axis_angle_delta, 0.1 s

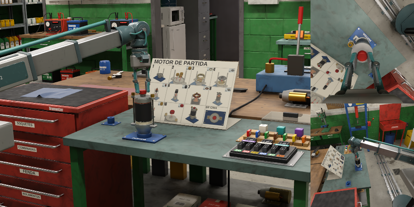R 403 671 1081, 8 -8 -99, -71 -71 0, 28. Base. Camera 1421 -1047 1480, -48 85 -22, 88 48 -3

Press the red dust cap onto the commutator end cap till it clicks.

position: 0.2 0.0 -0.2; rotation: 0.66 0.75 0.00 1.6; gripper: 0.0
base: 0.0 0.0 0.0
